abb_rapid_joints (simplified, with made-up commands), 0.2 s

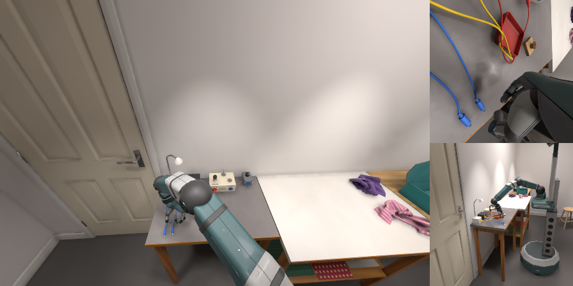R joints -40 62 66 82 108, 443 359 59, -55 28 -79, 9 -91 -39, 9, tips 17 29 107, 18 64 108, 6 43 74. Torso joints 655. Base. Camera 29 167 827, 84 -5 -54, -6 -100 0
MoveAbsJ [-40.2,62.1,66.0,82.0,108.3], v10, fine, tool0;
g_MoveTo 9.4;
Set_thumb [17.3,29.2,106.6];
Set_index [17.7,64.1,108.0];
Set_middle [6.3,43.1,74.1];
Set_torso [654.7];
Set_base [0.0,0.0,0.0];

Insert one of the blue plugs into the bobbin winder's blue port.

MoveAbsJ [-42.3,70.0,53.7,93.8,127.0], v300, fine, tool0;
g_MoveTo 9.8;
Set_thumb [17.4,29.0,106.3];
Set_index [17.7,64.5,108.2];
Set_middle [6.3,43.3,74.6];
